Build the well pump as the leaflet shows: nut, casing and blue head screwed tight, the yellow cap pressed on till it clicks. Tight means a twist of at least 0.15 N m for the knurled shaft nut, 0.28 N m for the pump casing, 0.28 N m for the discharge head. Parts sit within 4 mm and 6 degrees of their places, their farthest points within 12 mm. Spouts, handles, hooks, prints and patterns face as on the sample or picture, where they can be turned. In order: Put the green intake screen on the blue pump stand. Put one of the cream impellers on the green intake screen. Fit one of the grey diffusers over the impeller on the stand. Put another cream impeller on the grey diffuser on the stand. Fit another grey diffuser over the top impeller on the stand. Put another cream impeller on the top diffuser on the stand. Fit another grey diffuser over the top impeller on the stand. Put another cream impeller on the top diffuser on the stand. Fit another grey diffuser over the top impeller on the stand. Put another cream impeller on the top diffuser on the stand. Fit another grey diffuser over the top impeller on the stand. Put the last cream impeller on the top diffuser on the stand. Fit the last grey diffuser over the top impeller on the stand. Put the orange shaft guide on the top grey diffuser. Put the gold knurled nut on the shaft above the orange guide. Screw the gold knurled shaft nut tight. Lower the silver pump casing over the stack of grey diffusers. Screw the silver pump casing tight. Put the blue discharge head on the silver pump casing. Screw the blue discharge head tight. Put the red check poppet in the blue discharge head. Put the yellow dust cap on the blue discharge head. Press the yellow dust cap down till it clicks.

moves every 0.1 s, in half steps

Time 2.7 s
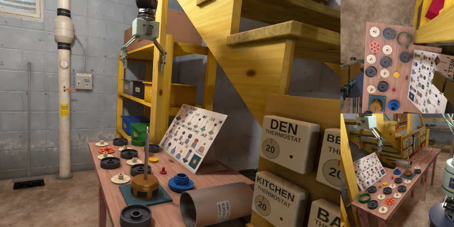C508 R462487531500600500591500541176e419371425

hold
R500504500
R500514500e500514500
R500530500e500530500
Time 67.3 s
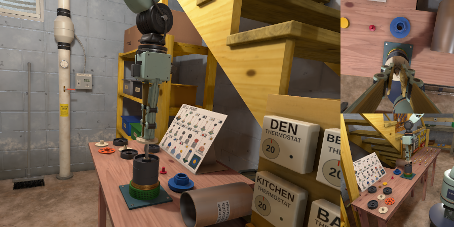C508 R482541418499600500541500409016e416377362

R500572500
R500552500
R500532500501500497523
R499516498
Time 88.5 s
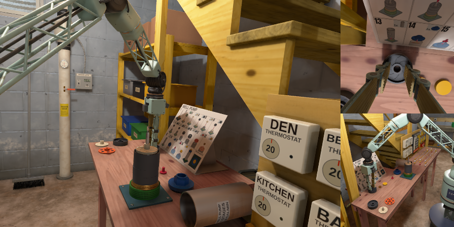C508 R478582532500600500541500409037e436429446

R500512500
hold
hold
hold
hold
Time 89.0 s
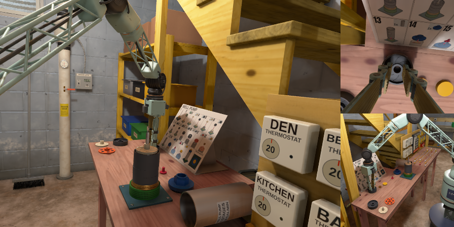C508 R478583532500600500541500409029e436429446

R500480496
R501454488
R503430462
R504428435
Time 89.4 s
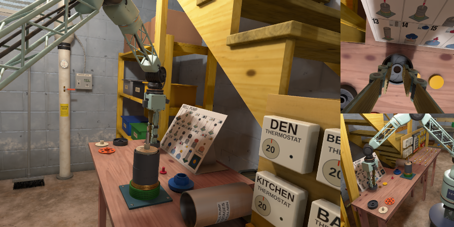C508 R478574527501600501541500409029e435424441

R503434412
R502440406
R503446403
R504446402
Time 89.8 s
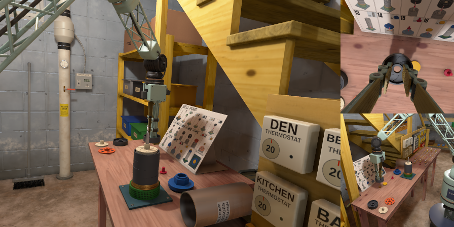C508 R479563510501600502541502409029e432408425

R504446402
R504446402
R503446403
R504446402
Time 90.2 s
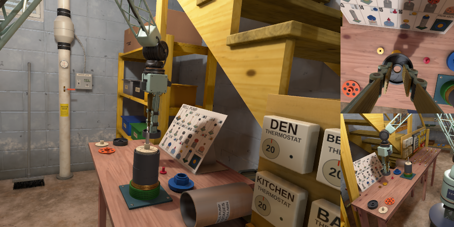C508 R480550487501600502541502409029e429396408

R504446401
R504446401
R503446403
R504446402
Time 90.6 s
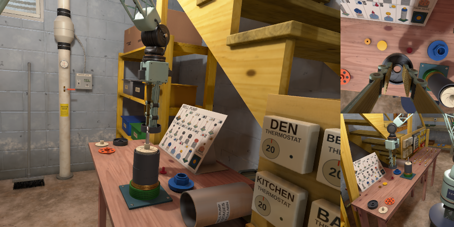C508 R480541469500600502541502409029e423387390

R504446402
R504446402
R504446401
R504446402
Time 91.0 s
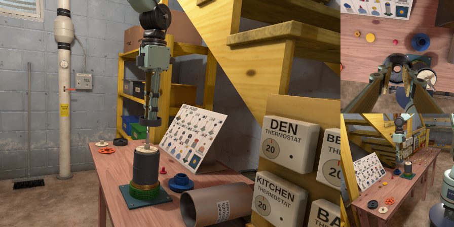C508 R481528446500600502541502409029e416379373

R504448402
R504452401
R505468400
R505486404
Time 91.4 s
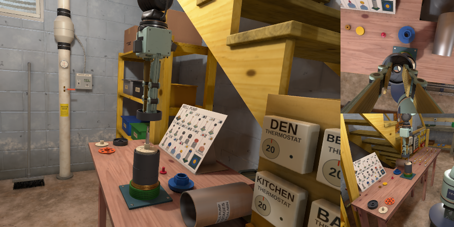C508 R482520426500600502541502409029e408374358

R504508432
R503520462
R502518487
hold
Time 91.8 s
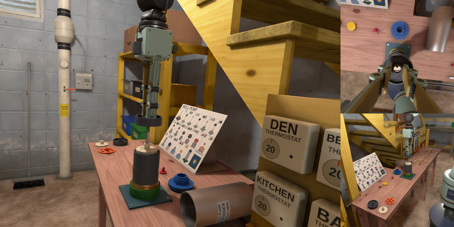C508 R482523418500600500541500409029e406374354

hold
hold
R500516500
R499536498
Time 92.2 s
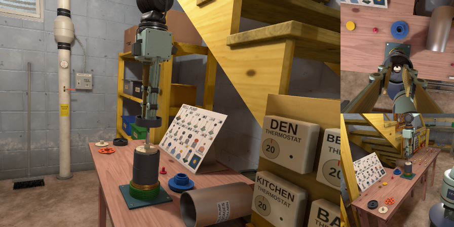C508 R482525418500600500541500409029e407374355

R500564500
R500580500
R500576500
R500556500
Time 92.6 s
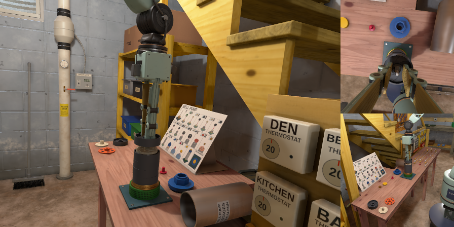C508 R482540418499600499541500409029e415376361

R500538500
R500530500502500499510
R499518498500500500500
R500506500
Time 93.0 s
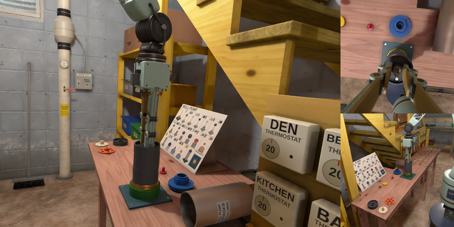C508 R482545418500600500541500409032e418378364

hold
hold
hold
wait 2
R491480496
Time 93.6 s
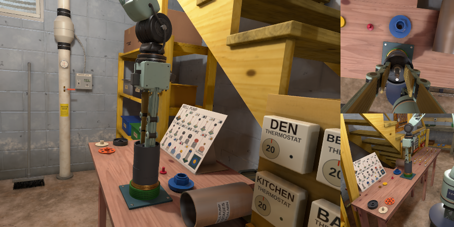C508 R482545418500600500541500409039e418378364

R475462491
R442462488
R414484496
R410502528500504500500
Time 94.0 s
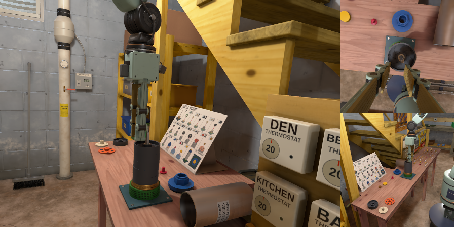C508 R472539417501600500541500409039e408374358

R426512565501506502500
R444522591500506504500
R454524600500506504500
R457524602502506504500
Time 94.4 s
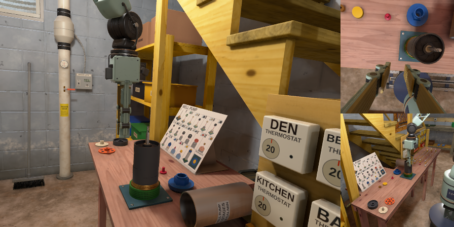C508 R459542433502600499537498407039e406376366

R456524605503506505500
R458524604505506504500
R458526604505506504500
R456524601504506503500
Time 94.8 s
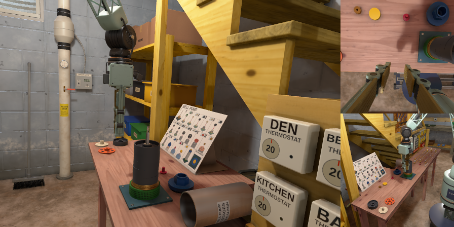C508 R450547454501600498532498405039e408380382

R457524602504506503500
R457524602505506502500
R460524603506506503500
R458526604506506503500
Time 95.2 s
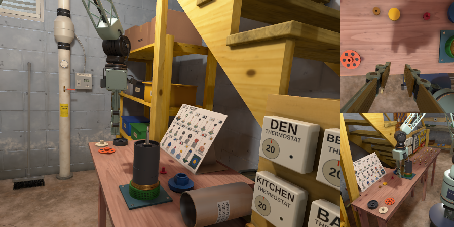C508 R442551473501600498529497404039e408386398

R458526604505506502500
R458526604505506502500
R458524604505506502500
R458524604504506503500
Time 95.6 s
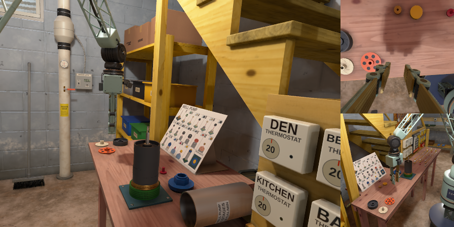C508 R432557496501600498524498403039e406394413

R457524602
R458526604504504500500
R457528602504506500500
R457530602505506502500
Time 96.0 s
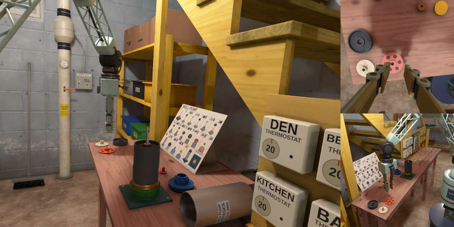C508 R423561517501600498520498402039e403403429

R457534598505506502500
R455538594
R455540585
R467534565
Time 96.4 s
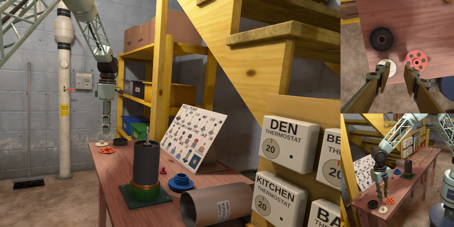C508 R414569537501600498517498402039e399415444

R479522541
R491512521
hold
hold
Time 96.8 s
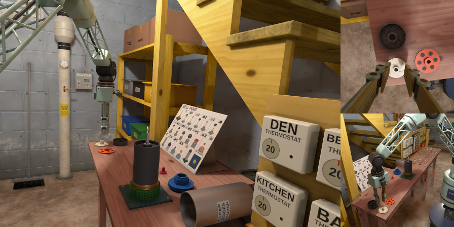C508 R411572542500600499518499402039e397418448

hold
R493514499
R486530499500498500500
R481548499500496500500
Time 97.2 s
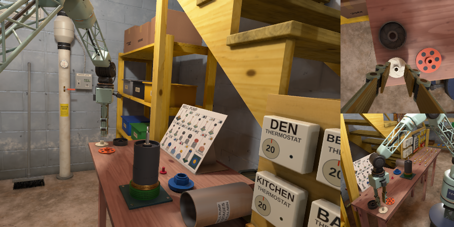C508 R409575542500600500518500402039e397419448

R483552498
R489548497
R495536498500500500471
R500520500
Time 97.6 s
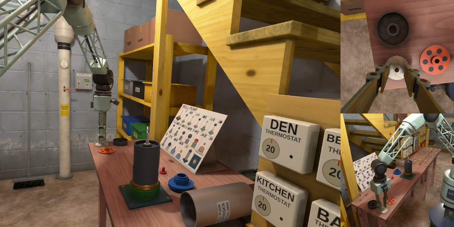C508 R407584541500600500519500402039e396423452

R500508500
R500502500
hold
hold
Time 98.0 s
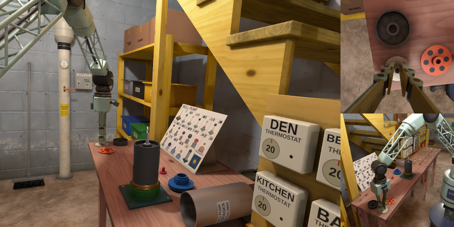C508 R407585542500600500519500402016e396424453

R500502500500500500493
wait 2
R503476496
R508450489
R521432464501498502500
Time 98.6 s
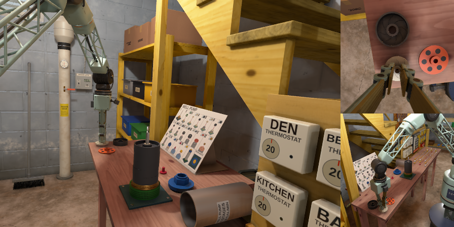C508 R407580541500600500519500402016e396421450

R539438436500496500500
R551444418498494501500
R555450412
R555456412496496500500
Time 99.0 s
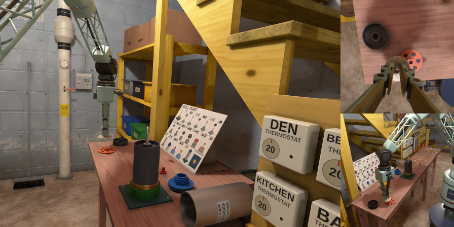C508 R417569525500600502523502403016e401408435

R554456410496494500500
R556454409495494498500
R557456411495496498500
R555456412495496498500
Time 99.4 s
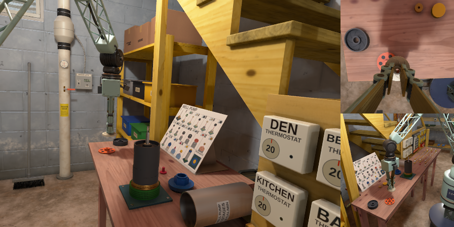C508 R428559507499600502526502404016e405397419

R557456411495496498500
R556456409495494498500
R556456409
R557456411497496499500
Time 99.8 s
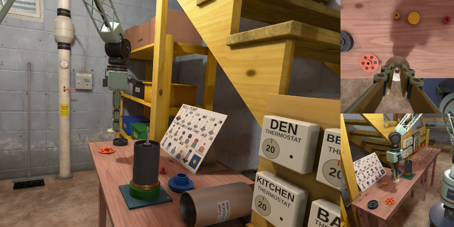C508 R439550488499600502530502405016e408389403

R557456411497496499500
R556456409495494498500
R556456409495494498500
R557456411495496498500
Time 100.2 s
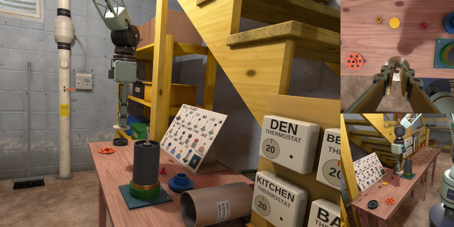C508 R451541469499600502533502406016e409382386

R557454411495496498500
R555456412495496498500
R555456412495496498500
R557456411496494497500
